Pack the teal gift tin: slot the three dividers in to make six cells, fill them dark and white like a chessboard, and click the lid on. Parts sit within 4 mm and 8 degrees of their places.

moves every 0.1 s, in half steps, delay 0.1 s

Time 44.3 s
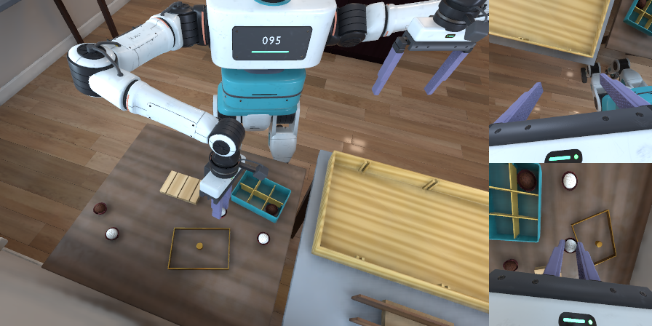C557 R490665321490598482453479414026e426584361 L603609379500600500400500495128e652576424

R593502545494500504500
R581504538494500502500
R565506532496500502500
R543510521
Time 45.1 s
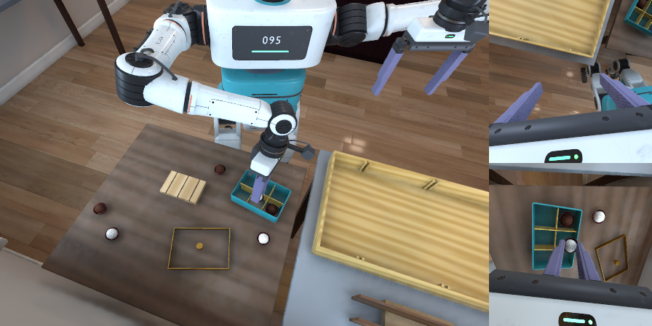C557 R513667332487596476453473416026e450583354 L603609379500600500400500495128e652576424

hold
hold
R500512500
R500524500500498500500
R500530500
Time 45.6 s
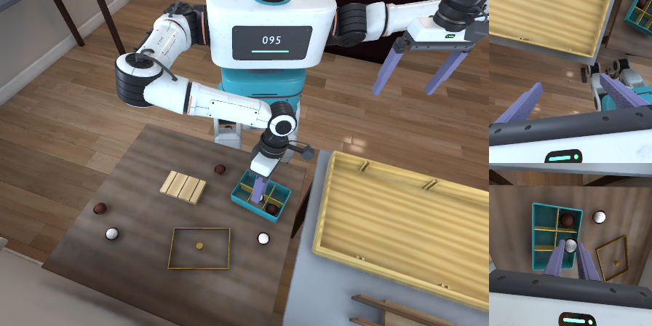C557 R513669332487596476454473416026e450585354 L603609379500600500400500495128e652576424

R500526500
R502518502
R502510504
R502506504502500498500
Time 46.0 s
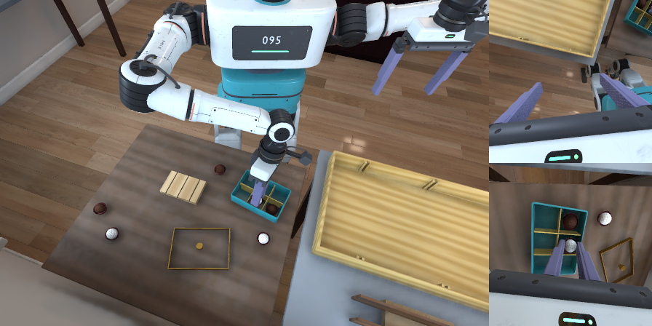C557 R513674332487596476454473415026e451587354 L603609379500600500400500495128e652576424

R502504502506500496500
R500506500514500490500
R500510500524500487500
R500510500528500485500
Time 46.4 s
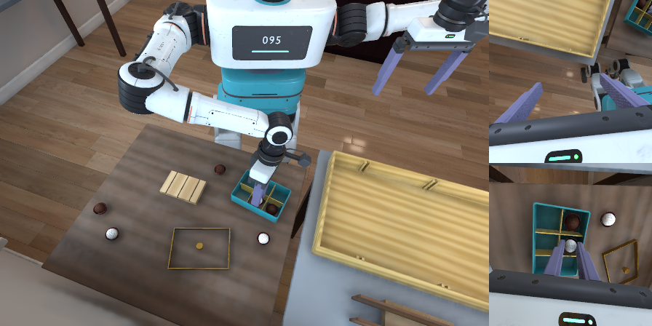C557 R514676333492598484453482414026e447590354 L603609379500600500400500495128e652576424

R500506500526500485500
R500502500516500490500
R502500500506500496500
hold
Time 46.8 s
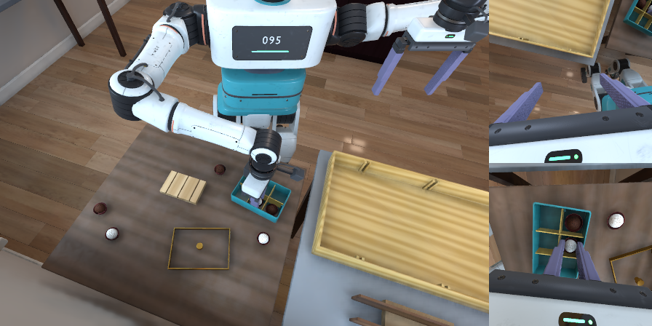C557 R514677333500600499452499412026e443594354 L603609379500600500400500495128e652576424

R500500500
R500500500500500500503
hold
hold
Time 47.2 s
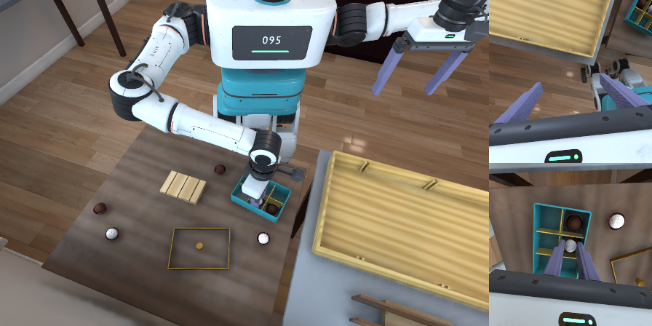C557 R514677333500600500452500412027e443594354 L603609379500600500400500495128e652576424

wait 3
R500500500500500500497
hold
R500488500
R498468500500500500496
R488452500
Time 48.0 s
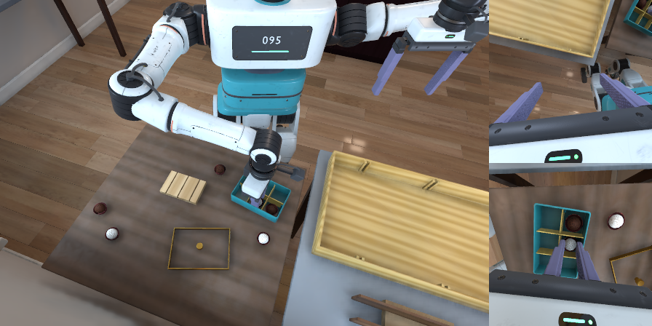C557 R514675333500600500452500412024e443593354 L603609379500600500400500495128e652576424

R468448499
R440458496e445470518
R412478495
R394494495
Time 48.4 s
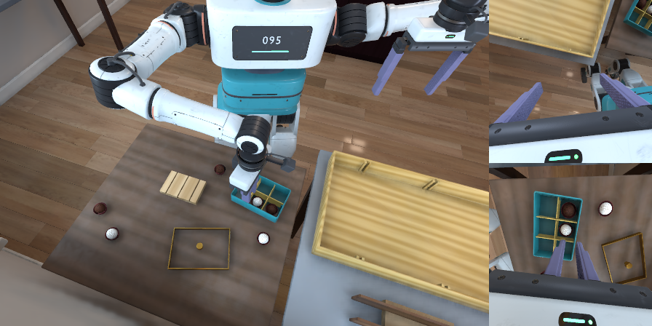C557 R501665332500600499452500412024e431587358 L603609379500600500400500495128e652576424

R388500495
R390500495
R390500495
R390500495
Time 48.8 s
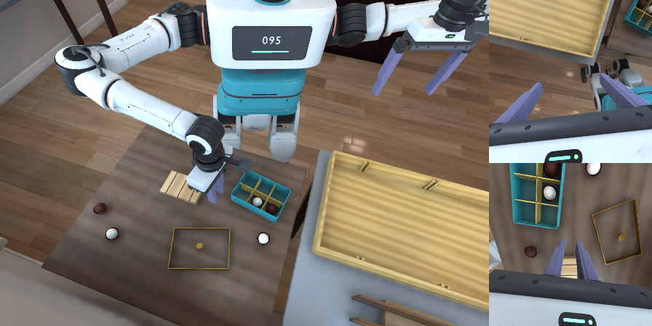C557 R480665331501600500452500412024e417588365 L603609379500600500400500495128e652576424

R390500497
R390500497e442502556
R390500495e448502556
R390500495e452506559
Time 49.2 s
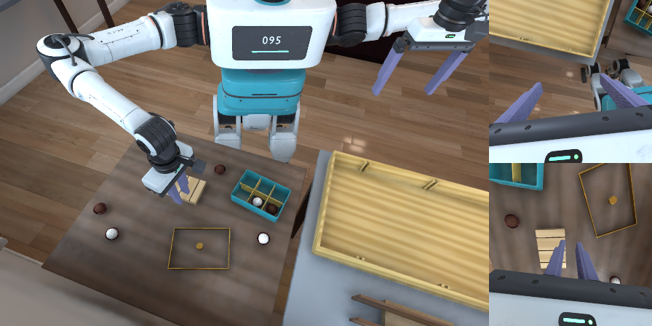C557 R453665330501600500452500412024e398589381 L603609379500600500400500495128e652576424

R390500495e460510553
R390500495e464508553
R390500495
R388500495
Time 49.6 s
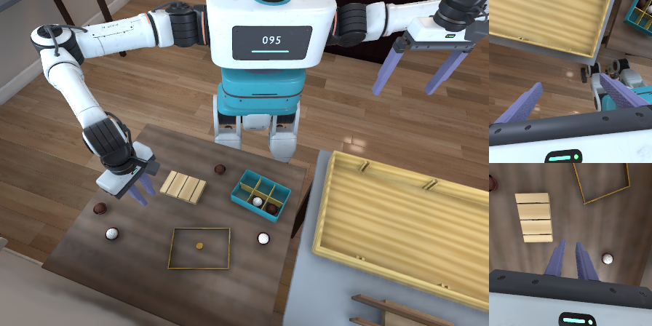C557 R429665329501600500452500412024e390591393 L603609379500600500400500495128e652576424

R390498495
R394502495
R398506495
R412516495
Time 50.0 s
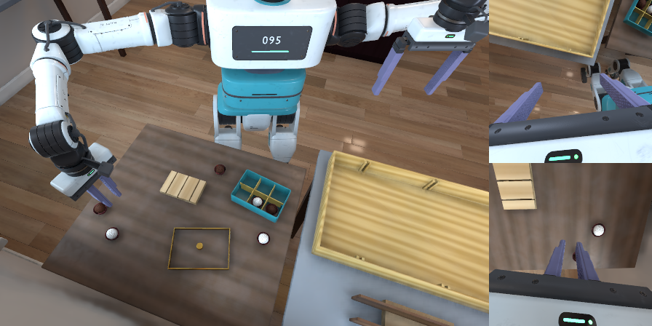C557 R406665327501600500452500412024e387593400 L603609379500600500400500495128e652576424

R436526498
R460530499
R482526497
R496516498
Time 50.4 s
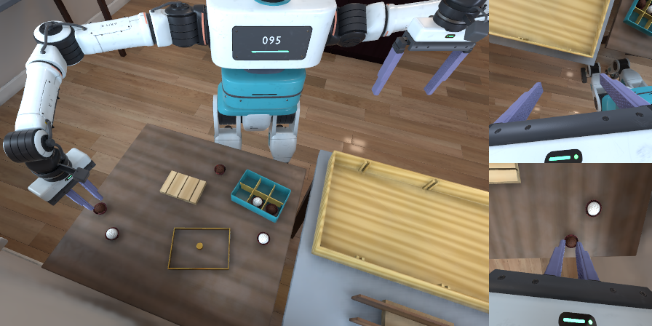C557 R396670327501600500452501412024e386595401 L603609379500600500400500495128e652576424

hold
hold
hold
R500510500500500500510
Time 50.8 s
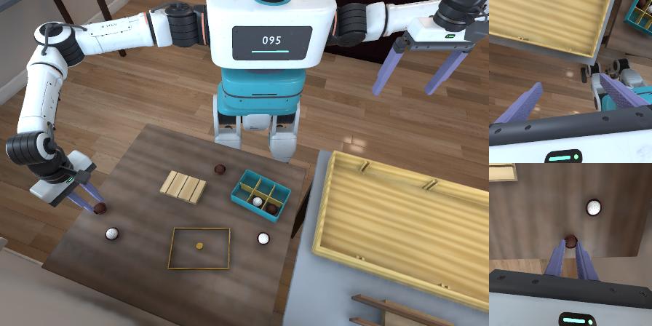C557 R396672327500600500452500412024e386595401 L603609379500600500400500495128e652576424

R500520500
R500526500
R498528500
R498526500
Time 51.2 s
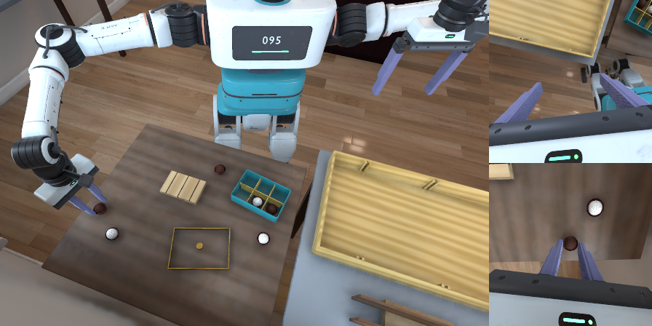C557 R396677327500600500452500412034e387596400 L603609379500600500400500495128e652576424

R500518500
R500510500
hold
hold
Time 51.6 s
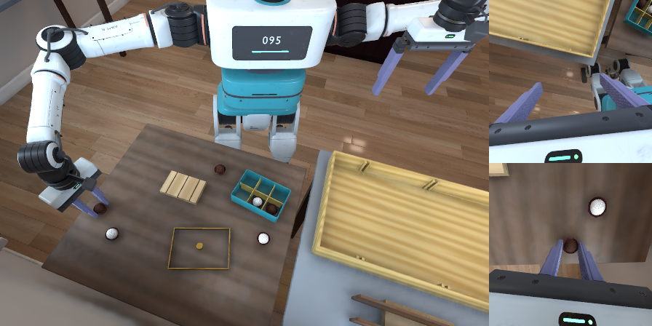C557 R396680327500600500452500412034e387597400 L603609379500600500400500495128e652576424

R500500500500500500497
hold
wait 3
R500500500500500500497
hold
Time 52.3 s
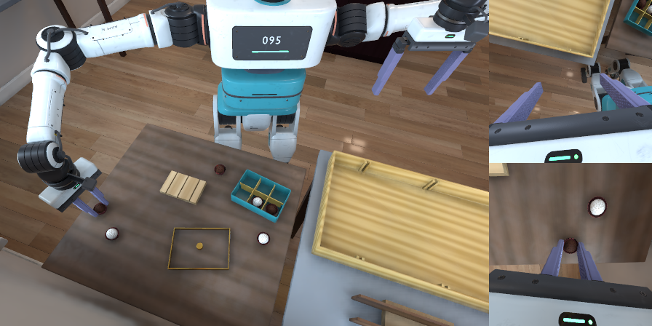C557 R396680327500600500452500412028e387597400 L603609379500600500400500495128e652576424

R500500500500500500497
hold
hold
R500498500
R500488500
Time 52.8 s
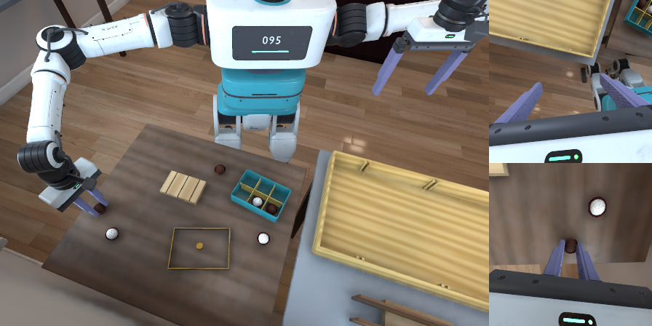C557 R396679327500600500452500412026e387597400 L603609379500600500400500495128e652576424

R502474500500500502497e500488506
R510452500498500502496e498484508
R522436501496500502508e496486512
R552444506496500502500e498488508
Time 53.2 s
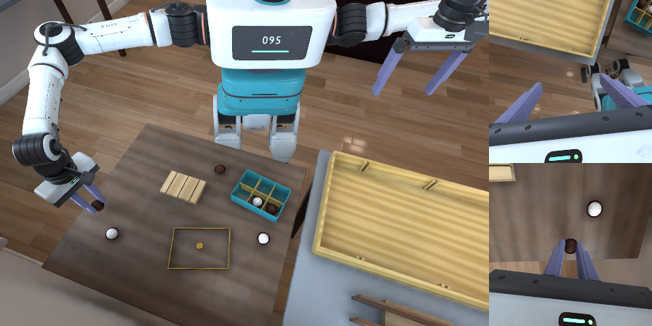C557 R398670327499600498452498412025e386595402 L603609379500600500400500495128e652576424

R580462508496500502500e500488502
R596482511496500504500
R602496511494500504500
R604502511494500502500
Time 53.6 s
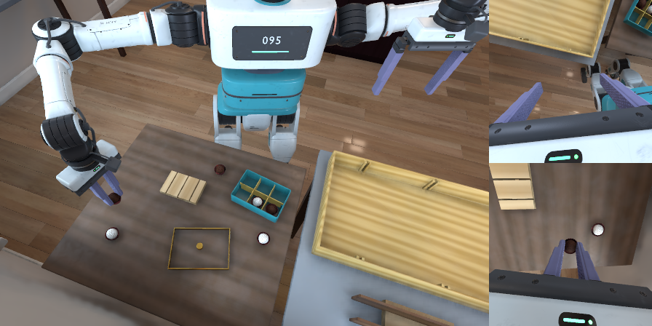C557 R418665329496600494452492412025e387593400 L603609379500600500400500495128e652576424

R602500509494500502500
R602500509494500502500
R602500511494500502500e525486455
R604500511494500502500e534480447
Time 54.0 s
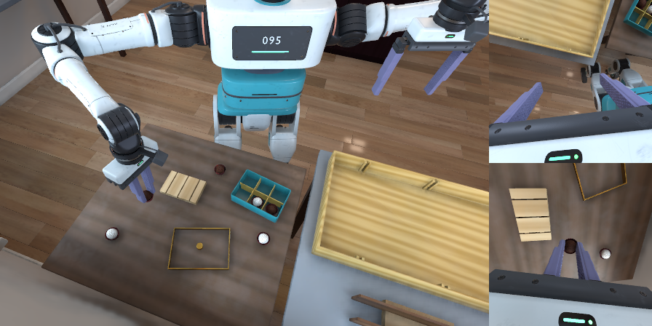C557 R437665331494599489452488413025e390592394 L603609379500600500400500495128e652576424

R602500509494500502500e542488439
R602500509494500502500e546492437
R602500511494500502500e558488434
R602500511494500502500
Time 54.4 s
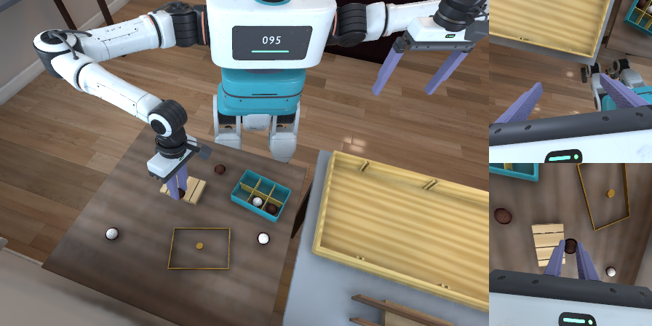C557 R462665334491598484453482414025e402588378 L603609379500600500400500495128e652576424

R602500509494500502500
R602500511494500502500
R600500511494500504500
R596500509494500502500e590490451
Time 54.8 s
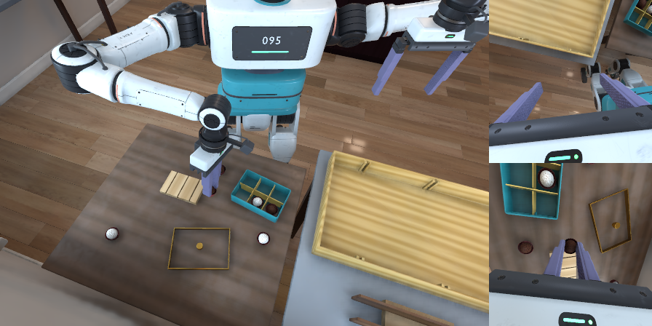C557 R484665336488597480453476415025e420587364 L603609379500600500400500495128e652576424

R588502509494498502500
R572504508
R554508506496500500500
R532512503
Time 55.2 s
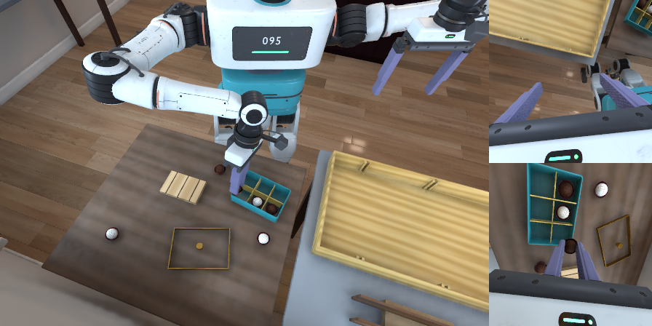C557 R500666338487596476454473416025e436586357 L603609379500600500400500495128e652576424

R514512500498500500500
R504508500
hold
hold
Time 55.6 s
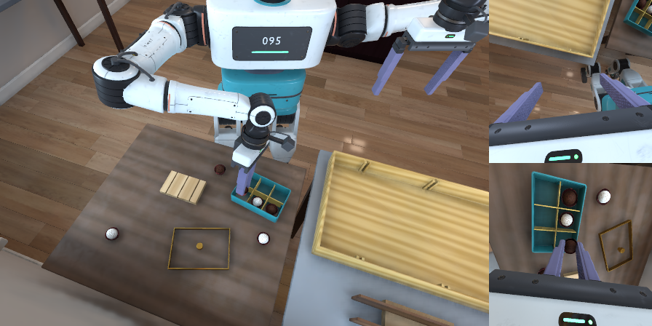C557 R502668338487596476454472416025e438587356 L603609379500600500400500495128e652576424

hold
R500512500
R500524502
R500530502
R500526500
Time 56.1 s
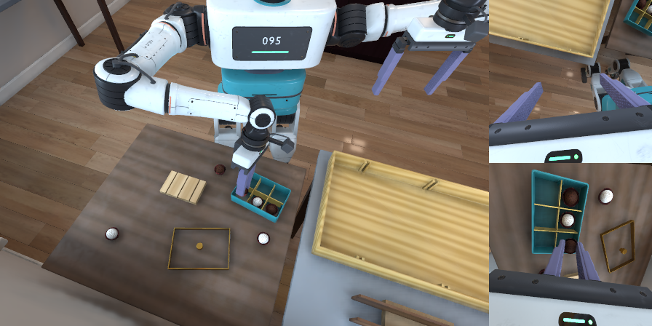C557 R502671338487596476454472416025e438589356 L603609379500600500400500495128e652576424

R502518502
R502510502
R502504502502498498500
R500504502508500496500
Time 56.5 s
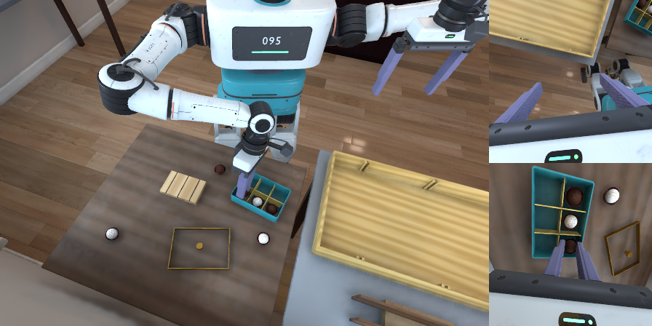C557 R503674339487596476454472416025e439591355 L603609379500600500400500495128e652576424

R500508500516500490500
R502510500524500487500
R500508500528500485500
R500504500526500485500
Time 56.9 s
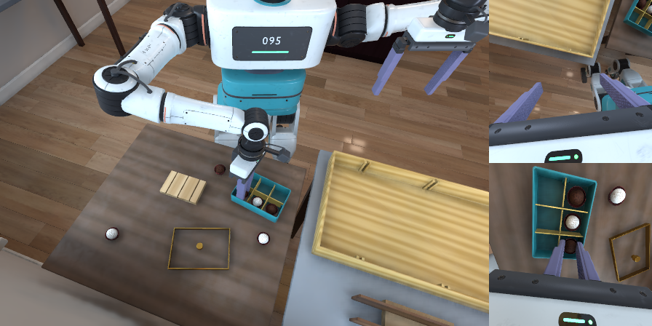C557 R503676339494599490452488413025e433594357 L603609379500600500400500495128e652576424

R500504500516500490500
hold
R500500500
R500500500500500500500
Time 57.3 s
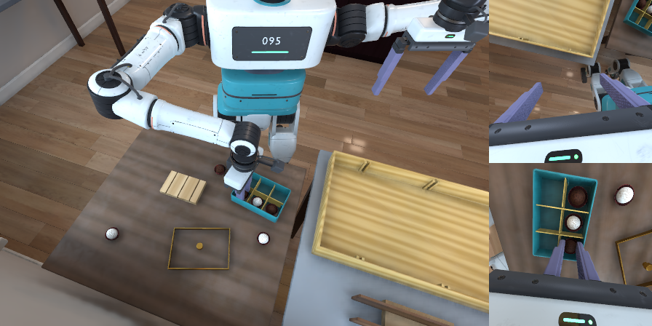C557 R503677339500600500452500412025e431596357 L603609379500600500400500495128e652576424

hold
R500500500500500500510
R500500502500500500503
hold
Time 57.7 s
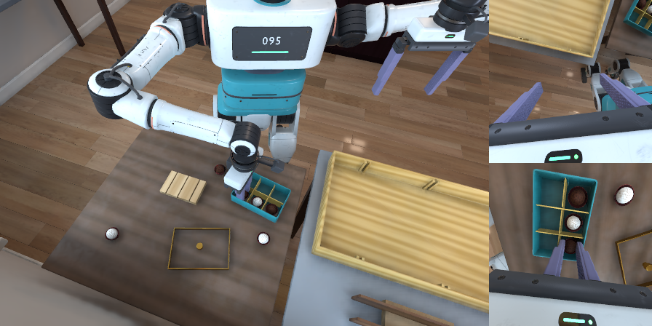C557 R503677339500600500452500412025e431596357 L603609379500600500400500495128e652576424

hold
hold
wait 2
R500500500500500500497
hold
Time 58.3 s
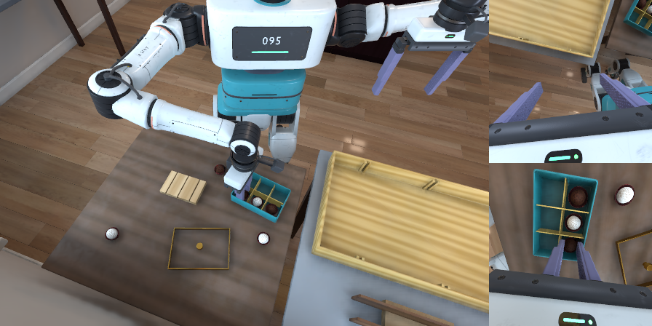C557 R503677339500600500452500412028e431596358 L603609379500600500400500495128e652576424

R500488500
R500468500
R502454492
R509450478
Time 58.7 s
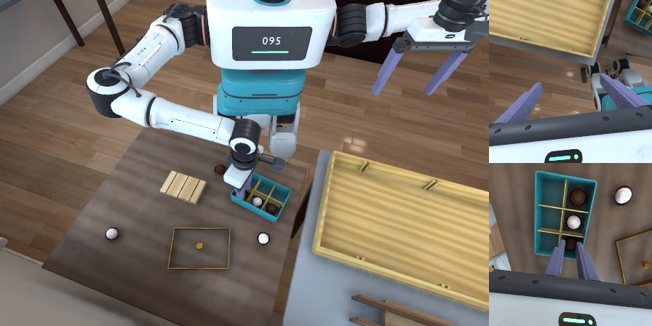C557 R503674339500600500452500412025e431595358 L603609379500600500400500495128e652576424

R519460457
R530476431
R537492417
R537500413
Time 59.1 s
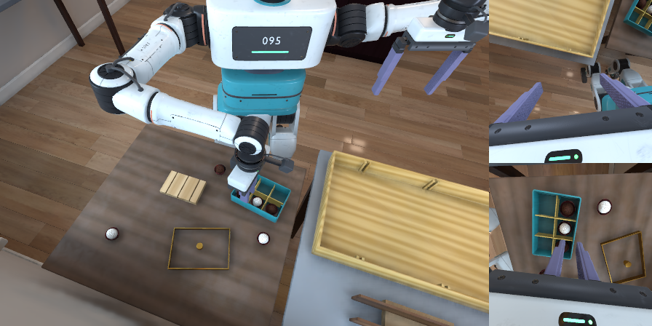C557 R507665330500600500452500412025e437591356 L603609379500600500400500495128e652576424

R535504417
R532510425
R526518439
R517528457
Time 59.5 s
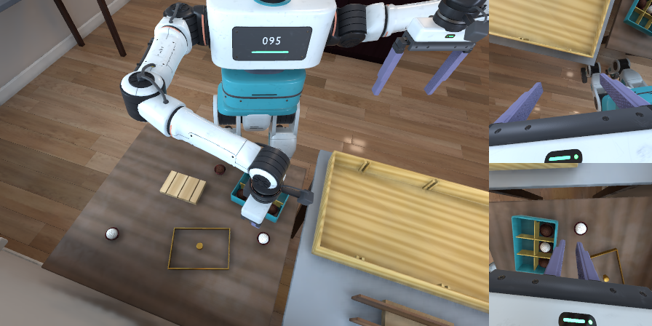C557 R514666312500600501452501412025e452594353 L603609379500600500400500495128e652576424

R511528474
R504524490
R500514496
R500506498
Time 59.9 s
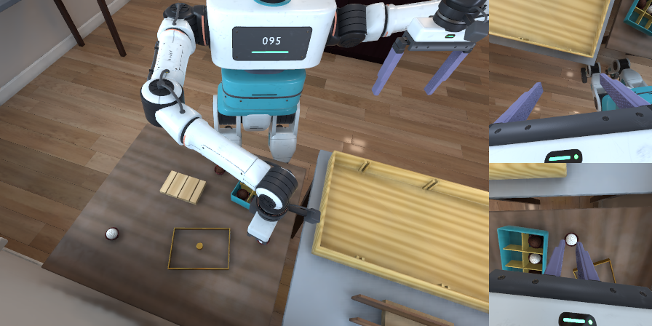C557 R517671306500600501452500412025e459597353 L603609379500600500400500495128e652576424

hold
hold
R502510498500500500509
R504520496
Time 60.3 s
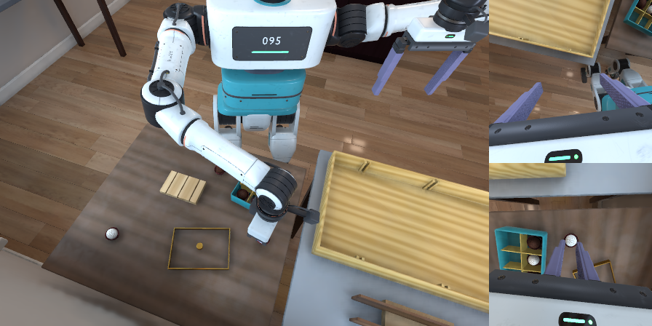C557 R517672306500600500452500412025e459597353 L603609379500600500400500495128e652576424

R504528498
R502528498
R500524498
R500518500
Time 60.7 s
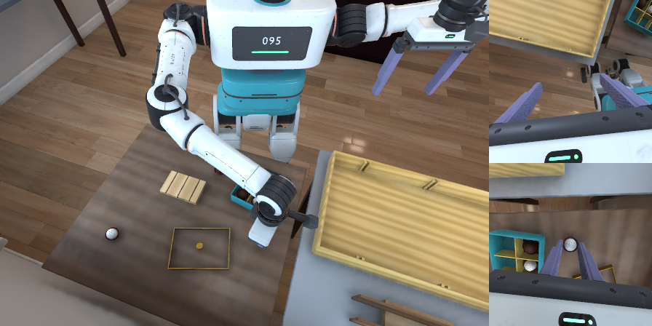C557 R518678305500600500452500412034e460600353 L603609379500600500400500495128e652576424

R500510500
hold
hold
R500500500500500500497
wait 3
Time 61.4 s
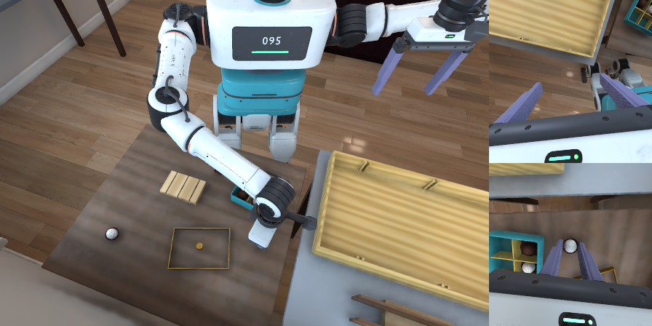C557 R518680305500600500452500412034e461602353 L603609379500600500400500495128e652576424

hold
R500500500500500500497
hold
R500500500500500500497
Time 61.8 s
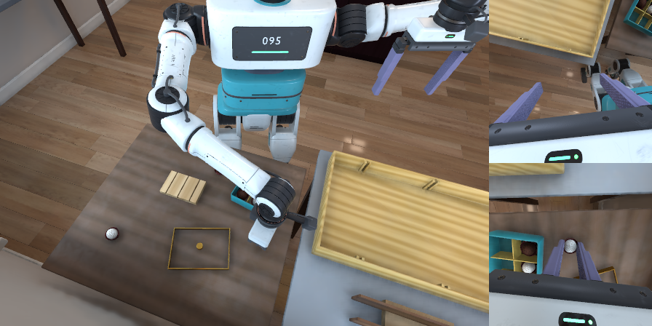C557 R518680305500600500452500412027e460602353 L603609379500600500400500495128e652576424

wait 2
R500494500
R500480500
R504458508502500498500
R509436522508500496500
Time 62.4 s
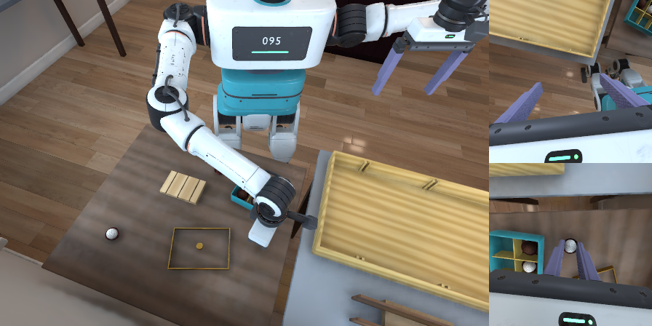C557 R518677305500600500452500412027e460599353 L603609379500600500400500495128e652576424

R519436547514500492500
R534456579518500491500e482478501
R539478597520500491500
R541494599520500491500
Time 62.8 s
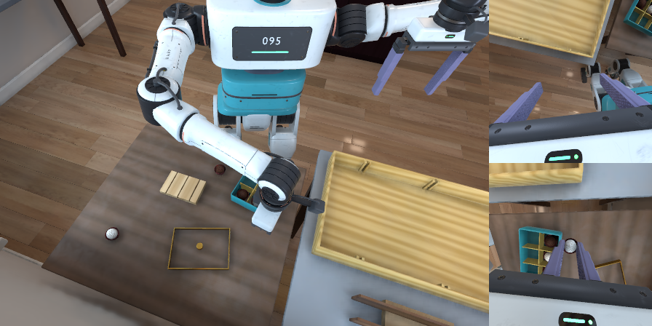C557 R523665318506599510453512413027e456595353 L603609379500600500400500495128e652577424

R537502589518500491500
R530506573514500492500
R520510553510500494500
R511514528508500496500
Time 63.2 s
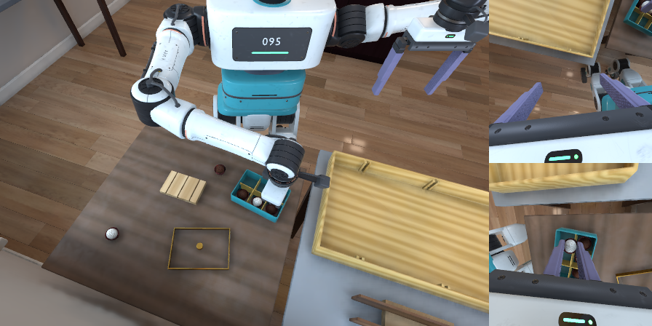C557 R530665334511597521453524415027e454597353 L603609379500600500400500495128e652577424

R506512512
hold
hold
hold
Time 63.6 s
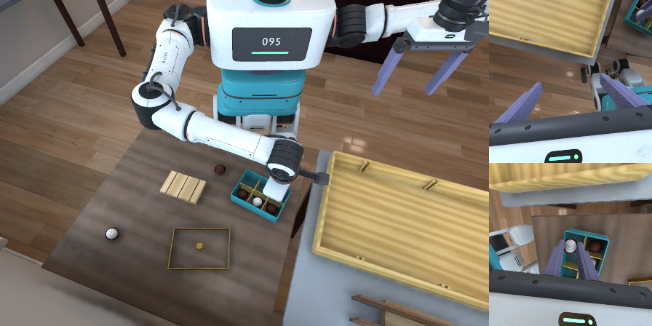C557 R531667338513596524454527416027e454599353 L603609379500600500400500495128e652577424

R500512500
R500524500
R498530500
R498528500
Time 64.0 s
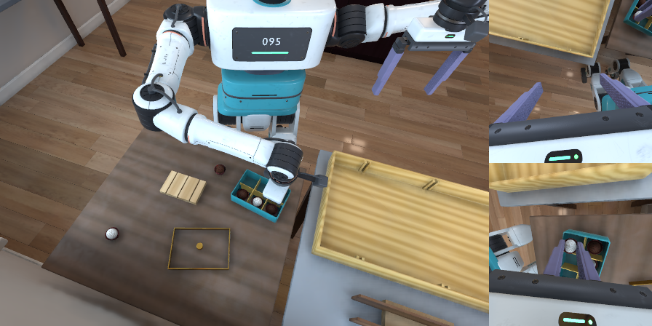C557 R531672338513596524454527416027e454601353 L603609379500600500400500495128e652577424

R498520498
R498508496
R498504496498500500500
R498506498494500504500
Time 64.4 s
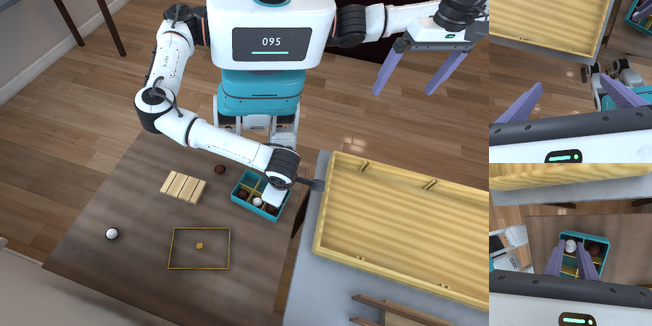C557 R531674338513596524454527416027e454602353 L603609379500600500400500495128e652577424

R498508498484500510500
R500508498474500513500
R500508500472500515500
R500506500474500515500
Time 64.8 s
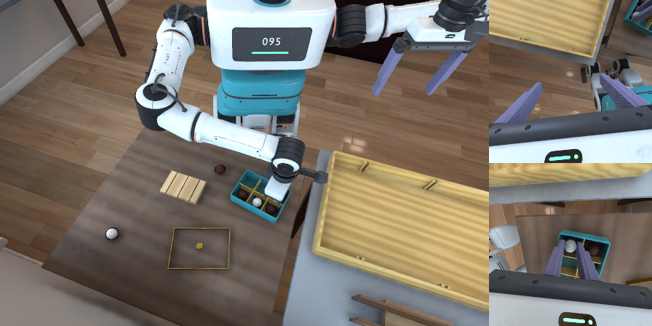C557 R531676338506599510452511413027e455600353 L603609379500600500400500495128e652577424

R500504500484500510500
hold
R500500500
hold
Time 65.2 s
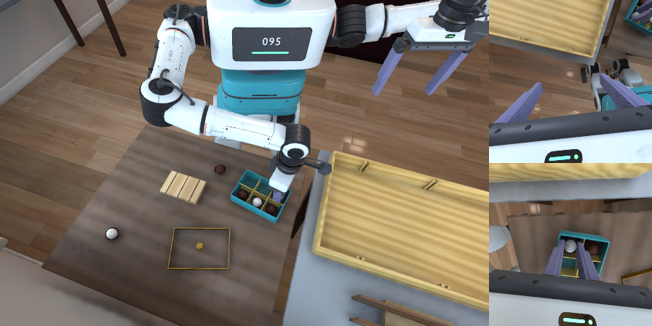C557 R530677338500600500452500412027e458596353 L603609379500600500400500495128e652577424

R500500500500500500503
hold
hold
hold
hold
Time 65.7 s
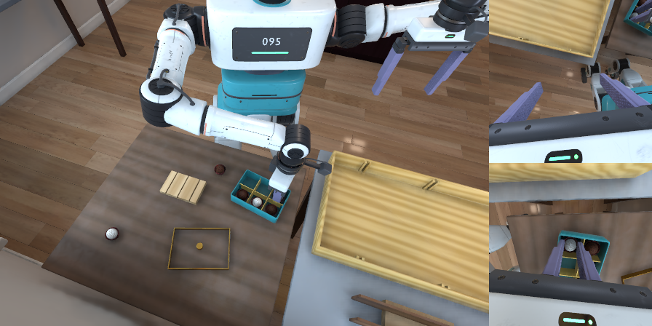C557 R530677338500600500452500412028e458596353 L603609379500600500400500495128e652577424

hold
R500498500500500500497
hold
R500488500
R500468500500500500496
R492452506
R476448515
